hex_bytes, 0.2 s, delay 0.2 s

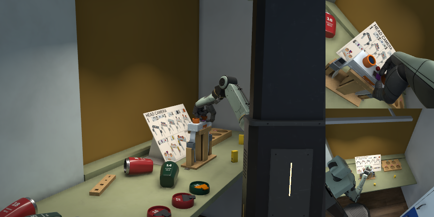R 216 326 1638, 6 95 30, -82 -12 56, 10, tips 22 33 129, 24 73 131, 7 52 89, -13 48 80. Base. Camera 1327, 0 16 99, 100 1 0

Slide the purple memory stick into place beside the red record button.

800800800800800800EF48008008007FC7D7800800800800800800800800800800
